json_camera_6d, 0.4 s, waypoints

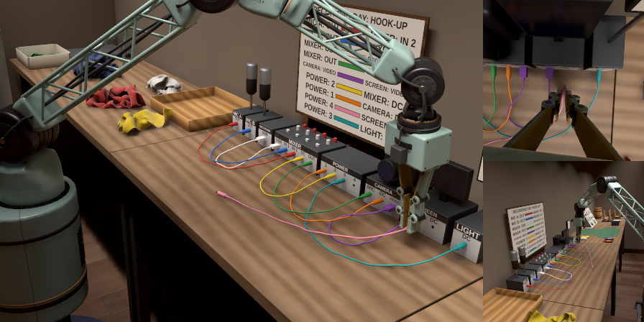R 394 140 1236, 7 90 44, 46 36 -81, 10. Base. Camera 686, 1 -92 -40
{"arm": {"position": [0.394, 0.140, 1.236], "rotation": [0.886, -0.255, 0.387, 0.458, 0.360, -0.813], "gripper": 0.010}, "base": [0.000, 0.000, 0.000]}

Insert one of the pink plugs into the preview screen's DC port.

{"arm": {"position": [0.428, 0.151, 1.253], "rotation": [0.837, -0.302, 0.457, 0.542, 0.335, -0.771], "gripper": 0.005}, "base": [0.000, 0.000, 0.001]}
